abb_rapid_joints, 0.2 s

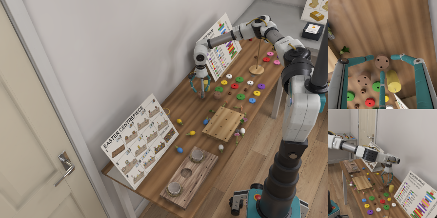R joints 76 71 -98 78 -90 66 -101, 493 -490 48, 0 0 -100, 31 -95 0, 60, tips 0 -36 199, 32 18 199, -31 18 199. Torso joints 401. Base. Camera 242 959 1388, 24 -67 -70, -97 -24 -10
MoveAbsJ [75.6,71.4,-98.4,77.9,-90.5,66.3,-101.3], vmax, fine, tool0;
g_MoveTo 59.9;
Set_thumb [0.0,-36.5,199.0];
Set_index [31.6,18.2,199.2];
Set_middle [-31.1,18.2,199.2];
Set_torso [400.7];
Set_base [0.0,0.0,0.0];

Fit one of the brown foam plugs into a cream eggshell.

MoveAbsJ [75.2,71.3,-98.5,77.8,-90.5,65.8,-101.2], vmax, fine, tool0;
g_MoveTo 60.0;
Set_thumb [0.0,-36.7,199.0];
Set_index [32.0,18.3,199.2];
Set_middle [-31.4,18.4,199.2];
Set_base [0.0,0.1,0.0];
